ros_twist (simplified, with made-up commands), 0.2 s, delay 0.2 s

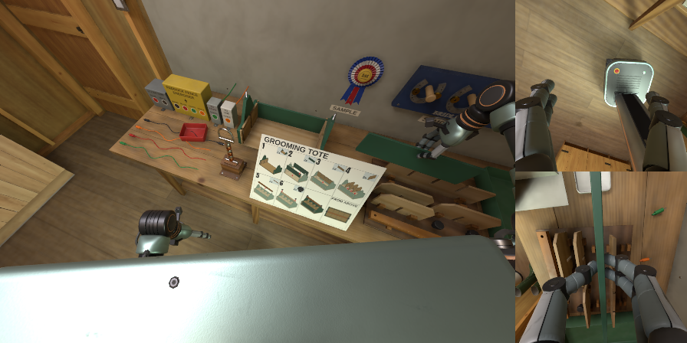R 448 -606 238, 4 3 -100, 89 -45 3, 3, tips 0 -11 145, 12 9 146, -12 9 146. L 251 254 29, 0 0 -100, 0 -100 0, 126, tips 0 75 145, 12 -74 147, -12 -74 147. Base. Camera 119 -6 742, 50 -3 -87, -6 -100 0

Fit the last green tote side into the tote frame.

right_twist: {linear: {x: 0.085, y: 0.225, z: 0.017}, angular: {x: 0.03, y: -0.32, z: 0.01}}
right_gripper: {position: 0.000}
right_thumb: {thumb_x: 0.000, thumb_y: 0.000, thumb_z: 0.000}
right_index: {index_x: 0.000, index_y: 0.000, index_z: 0.000}
right_middle: {middle_x: 0.000, middle_y: 0.000, middle_z: 0.000}
left_twist: {linear: {x: 0.000, y: 0.000, z: 0.000}, angular: {x: 0.00, y: 0.00, z: 0.00}}
left_gripper: {position: 0.126}
left_thumb: {thumb_x: 0.000, thumb_y: 0.000, thumb_z: 0.000}
left_index: {index_x: 0.000, index_y: 0.000, index_z: 0.000}
left_middle: {middle_x: 0.000, middle_y: 0.000, middle_z: 0.000}
cmd_vel: {linear: {x: 0.000, y: 0.000}, angular: {z: 0.00}}
